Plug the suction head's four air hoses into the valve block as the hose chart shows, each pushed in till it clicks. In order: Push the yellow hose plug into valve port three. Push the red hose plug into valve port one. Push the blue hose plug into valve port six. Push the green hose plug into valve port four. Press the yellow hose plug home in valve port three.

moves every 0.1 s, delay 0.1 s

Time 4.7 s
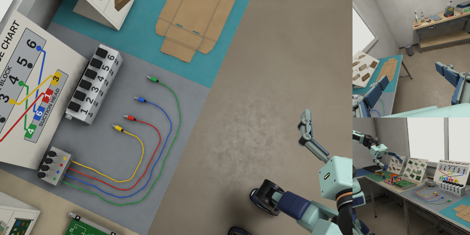C580 R588667277521552583596504474138e623600153

hold
Re504500503
Re510500508
Re513499512
Re514499513
Re513500513
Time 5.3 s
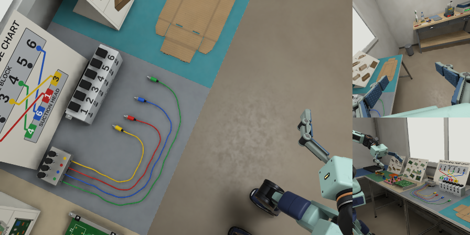C580 R588667277521552583596504474138e627600156

R499501500499500500460e513501513
R489508501496496502460e510499515
R476516502492491504460e505497518
R465523503491488504460e496494520
R459528503492487505460e489492521
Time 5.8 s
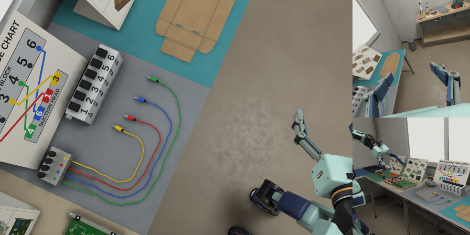C580 R581672278511559580598506482108e632599164

R456530503491486506460e486491525
R456530503490486506460e483490528
R456530503490487505460e479491530
R455530503491487505471e474492530
R455530503492488505500e470493530
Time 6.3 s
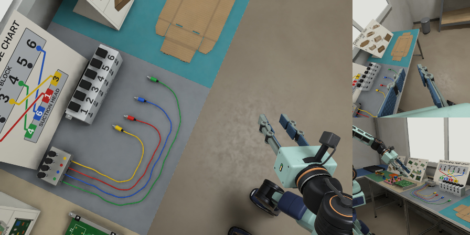C580 R557688280487572568599514504035e623594179

R456530503493488505500e463494528
R457528502494488504500
R460526501495489503500
R466522502497491503500
R472517504499493503500
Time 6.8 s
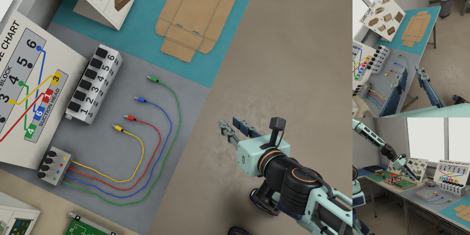C580 R534704281470578554595522522028e600591192

R477516503499494502500
R477516503499494501500
R470520503499492501500e478508525
R461526502500490502500e470512529
R458530504502489502500
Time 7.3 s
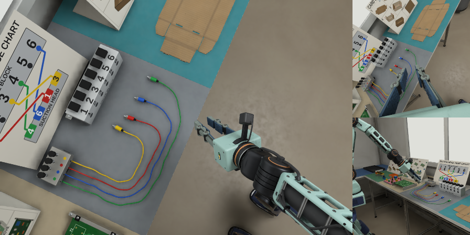C580 R518714283461578549591524534028e583594200

R456530503504488502500
R455530502505488501500
R456529503507488501500
R455529503508487501500
R456529503510486501500
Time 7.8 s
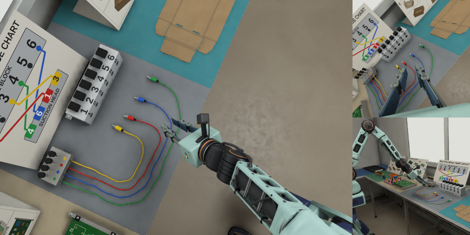C580 R494731286449573545580522555028e560606212

R457528503511486501500
R458528503512486500500
R462526503513486500500
R464525502513486501500
R464525502510487501500
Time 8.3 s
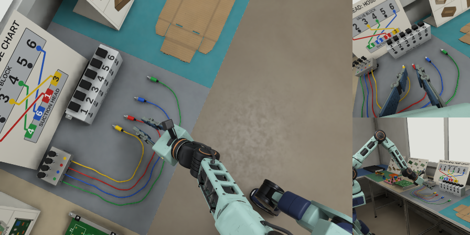C580 R472747288437564544563508577028e537625214

R466524502508489500500
R470522501505492500500
R475518501503494501500
R485510501
hold
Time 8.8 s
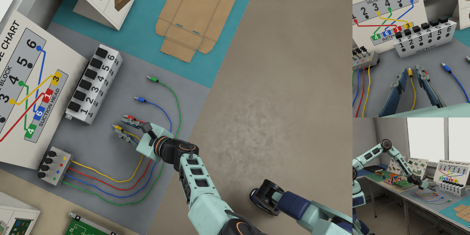C580 R456759290430559540550501587028e526643217

R500499499501499500500
hold
R499501500500500500500
R496506499
R493513498
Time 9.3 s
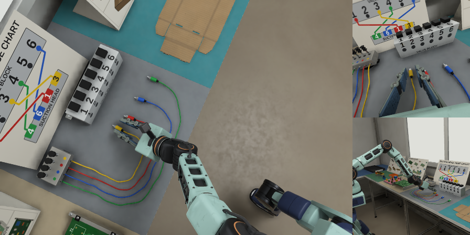C580 R455759290429559540549500587028e525645217

R492515499
R495513500
R498508500
hold
hold
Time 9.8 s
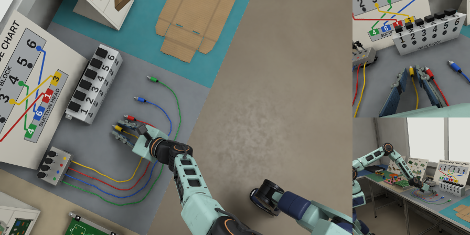C580 R453765289429559540549500587028e522651217

R500500500500500500472
R500500500
hold
hold
hold
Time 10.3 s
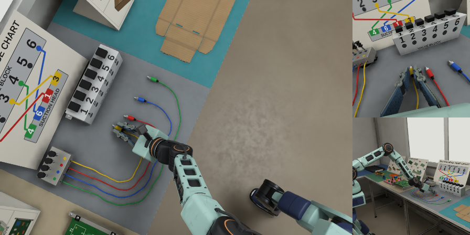C580 R453765289429559540549500587013e522651217

hold
hold
hold
R499492508
R498484517
R496481529500498500500
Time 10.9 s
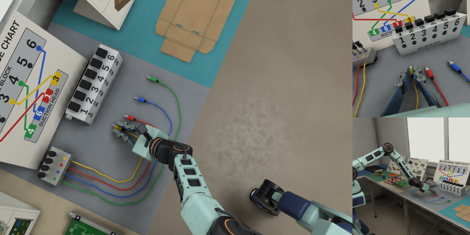C580 R453765289429559540549500587012e522651217

R494482537500496500500
R494487540500496500500
R494491537500496500500e517507535
R493496529
R493497520
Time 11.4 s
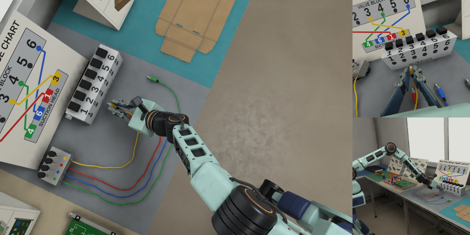C580 R450756309428559536544500590012e531650233

R495499509
R499500502
hold
hold
R497499500
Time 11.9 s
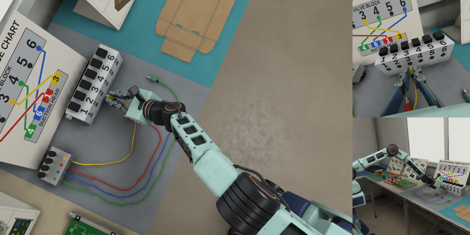C580 R448756314427559535544500590012e532653237

R495499501
R495499501
R495500502
R494500502
R491499503
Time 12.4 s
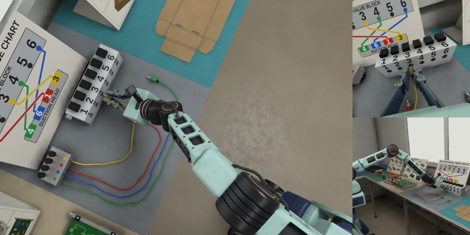C580 R446755315427559535544500590012e532654237

R487498503
R483496503
R482495503
hold
R489494502
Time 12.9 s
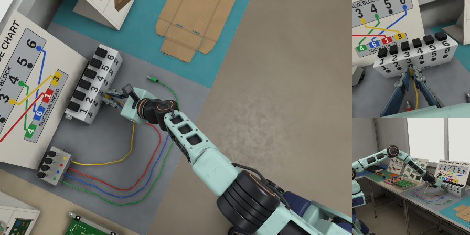C580 R445756315429561535544499590013e532655238

R494494501
R497494501
R499494501
R498496501
hold
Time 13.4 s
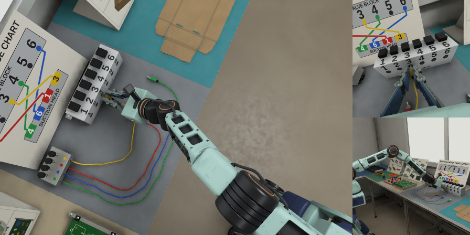C580 R445756315428560535544500590012e532654237

hold
R500499499498500498500
R502499498497499494500
R502500498496498491500
R502499500496499491500
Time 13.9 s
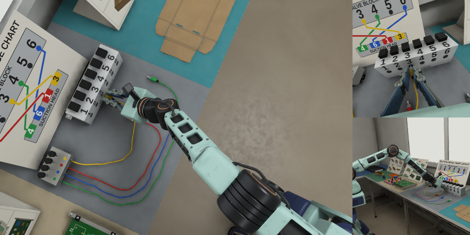C580 R445755315429562534544500590012e533653238

R501498501497500494500e503498503
hold
hold
hold
R500501500500499500500
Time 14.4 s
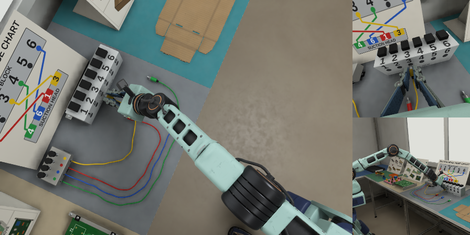C580 R446755315435570530542500591012e535652240

R499501501500499499500
R497501502
R496500501
R496500501
R496500502
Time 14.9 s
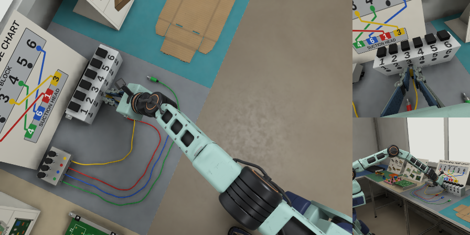C580 R444755316436571530542500591012e534654239

R497500501
hold
hold
R495500501
R492499502
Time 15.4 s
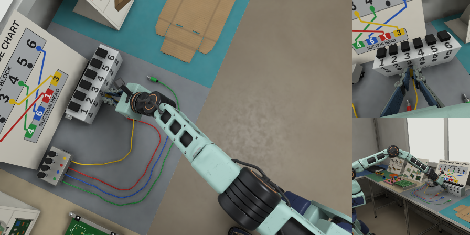C580 R444755316436571530542500591012e533655239

R489499502
R487498502
R486498502
hold
R493499500
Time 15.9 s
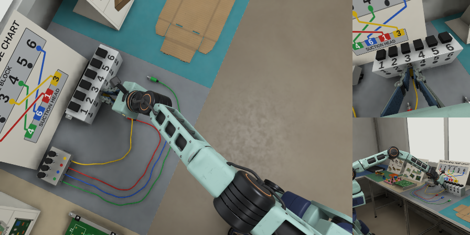C580 R442755317437572530542499591012e531658237

R498499500500499502500
R501500499
R503500498
hold
hold
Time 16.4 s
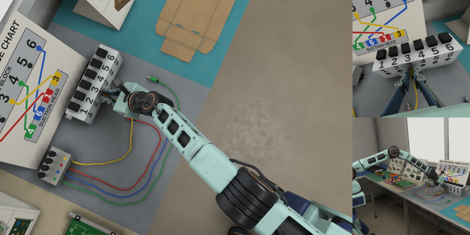C580 R442755317435570530542500591012e533656239

R501500499500499500514
hold
R500500500499500499500
hold
R500500500500500500500
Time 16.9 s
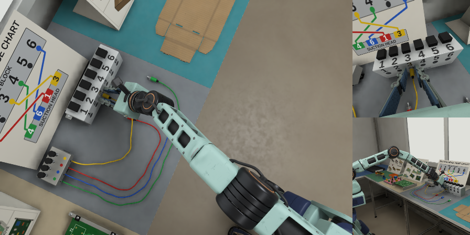C580 R442755317436571529541500591027e533656239

hold
hold
hold
R504490497
R509482493501499502495
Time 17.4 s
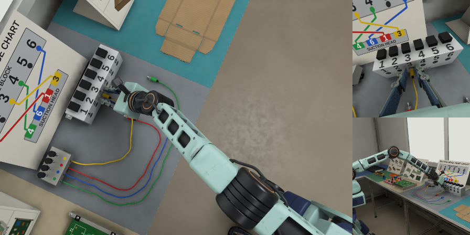C580 R443755317436571529541500591027e533656239

R515486486502499504500e512472499
R521497481502498506500e509476496
R521505477502497507500e503484493
R522513478503497507500
R520518480503497506500
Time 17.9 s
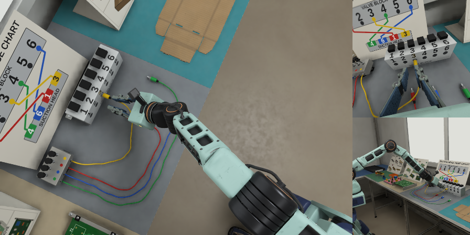C580 R452751307428563530538501592022e537644237

R515518486502499504500
R509514492
R503507496
hold
R500500500
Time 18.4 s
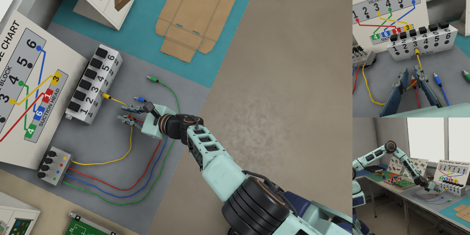C580 R458758301425558530537500593022e534646234

hold
hold
R502508499
R504515497
R508517495
R511512495
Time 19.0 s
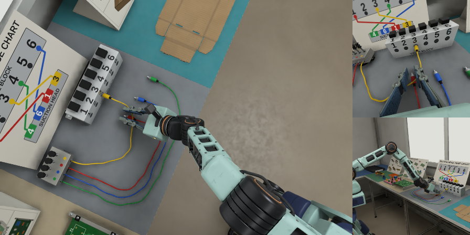C580 R459762300425559530537500593022e533648235

R512508495
R510505496
R507503497
hold
hold
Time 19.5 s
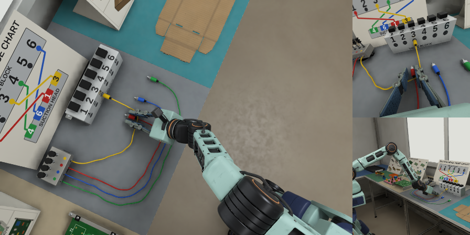C580 R463765298424558530537500593022e533649235

R501501499500500499478
hold
hold
hold
hold
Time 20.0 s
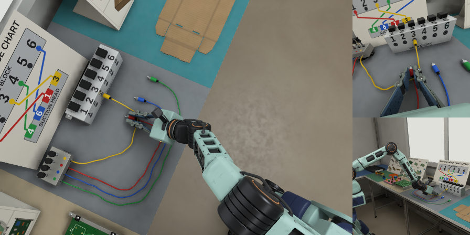C580 R463765298425558530537499593013e532649235

hold
hold
hold
R500491499
R499479499
R492471498499502500500
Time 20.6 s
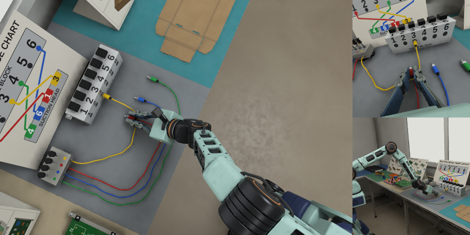C580 R463763298425559530537500593013e533648234

R482470498499504499500
R468480497499505498500
R458490495500505499500
R459500496500505499500
R464505497500504500500e488516494
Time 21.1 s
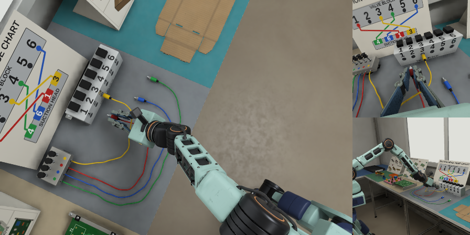C580 R448752297428561534543500590013e532641227

R473507498
R483509499500501500500
R492506500
hold
hold
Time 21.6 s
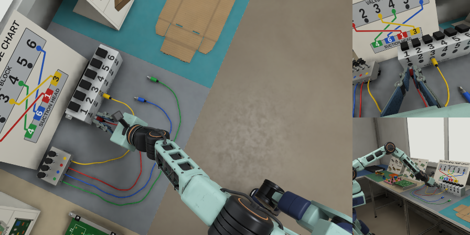C580 R438756296430561537546500589013e528649226

hold
R500500500
R499500500
R497500501500500501500
R496500502
R495500503
R494500502
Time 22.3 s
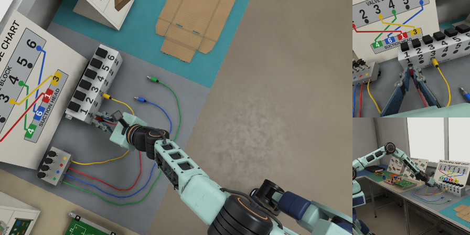C580 R437756297429560537546500589013e527649226

R492499502
R490498503501500501500
R487497503501500501500
R486497503
R486497503
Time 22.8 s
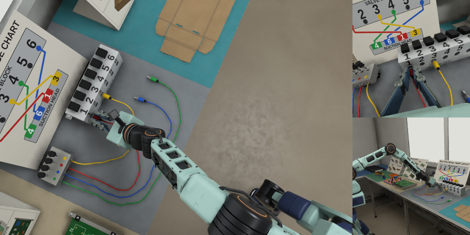C580 R435755298430561537547500588012e527651227

R491497501
R496498500
R498498500
hold
hold
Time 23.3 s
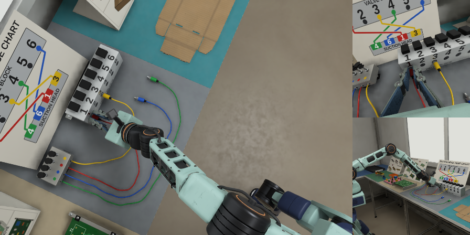C580 R434756298430561537547500588012e527651227

R500499500
R502499499
hold
R502499499
hold
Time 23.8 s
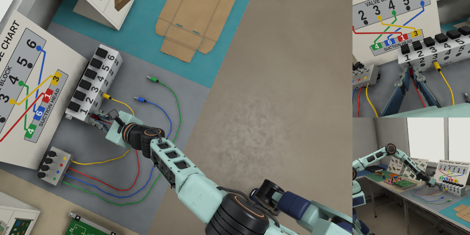C580 R434756298429560537547500588012e527651227

hold
R501499500500500500514
hold
hold
hold
hold
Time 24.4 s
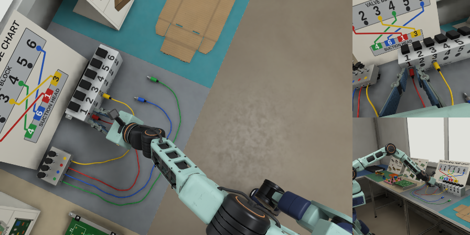C580 R434755298429560537547500588027e527651227

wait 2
R508490501
R518482504
R532486512500497500500
R543500519500494500500e524487527
R548509523500493500500e525495533
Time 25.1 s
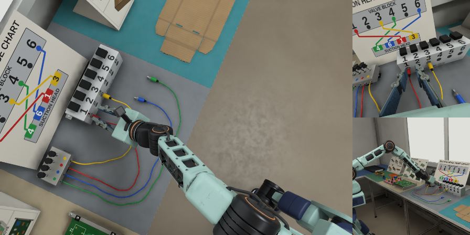C580 R442750300429560536545500589027e531645228

R548512522500493501500
R546513522500493501500
R543514521500494500500
R534512517
R524509511
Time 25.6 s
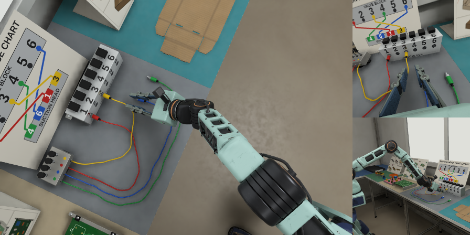C580 R467756312424559528534499594027e542645244

R512504505
R504502502
hold
hold
R498508500
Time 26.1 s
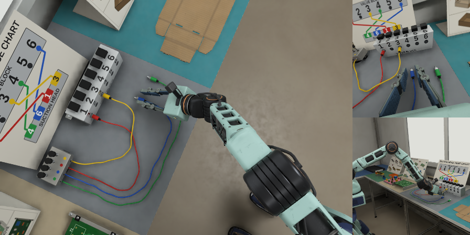C580 R474759315424559527533500594027e544646247

R496516500500501500500
R495518500
R496512500
R499506500
R500502500
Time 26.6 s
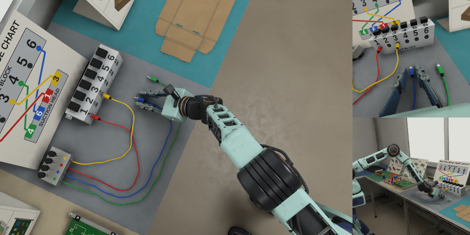C580 R472765315424559528534500594027e543652248

hold
R500500500500500500473
hold
hold
hold
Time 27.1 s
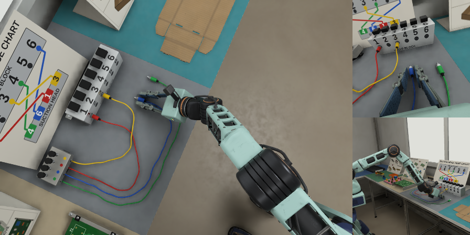C580 R472766315424559528534500594017e542652248

hold
hold
hold
hold
R496493509
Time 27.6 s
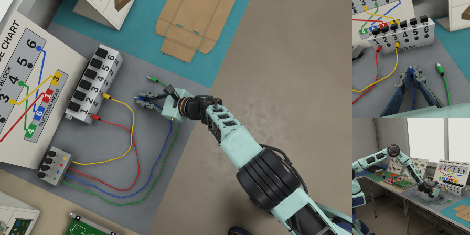C580 R472766315424559528534500594012e542652248

R491486520500501500500
R487484531500503500500
R484485538500505500500
R483486541500506500500
R483489538500506500500
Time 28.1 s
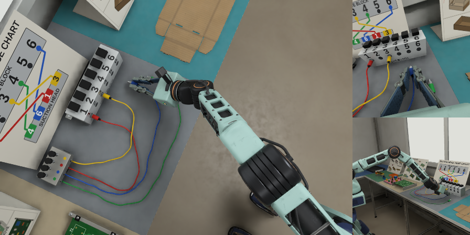C580 R466759330426559531539500592012e544655250

R485493529
R489497519
R494498510
hold
hold
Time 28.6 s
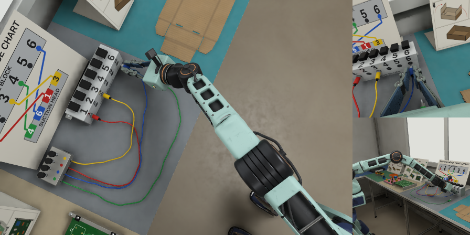C580 R460756341427559534543500590012e544664253

hold
hold
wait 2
R497501502
R495501503500499500500
R494501503
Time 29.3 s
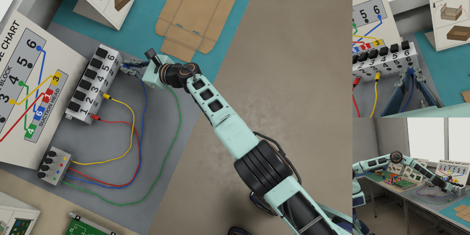C580 R460756342427559534542500591012e543664253

R495500502
R493500502
R490499502
R488499502
R485498501
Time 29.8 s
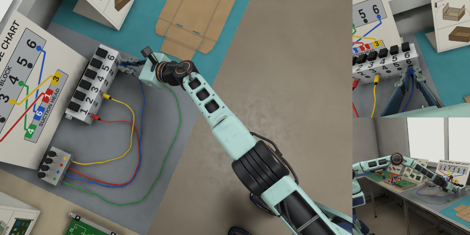C580 R457756343427560534542500591012e543668253

R485498501
hold
R493498499
R497499499
R498499498
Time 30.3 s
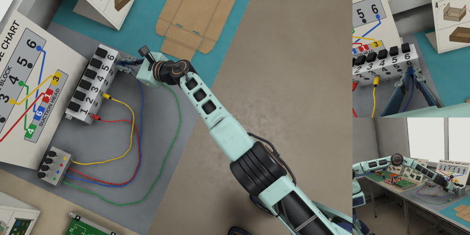C580 R456756344428560534543500590012e542669253

R497499498
hold
hold
R500499499
R502499499
hold
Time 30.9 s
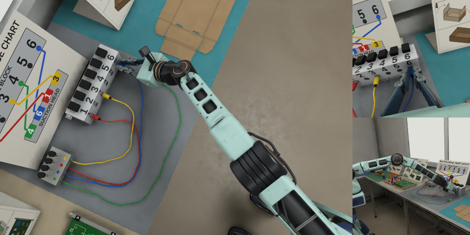C580 R456756344427559534542500591012e542669253

R502499499
hold
hold
R501499499500500500515
R501499500
hold
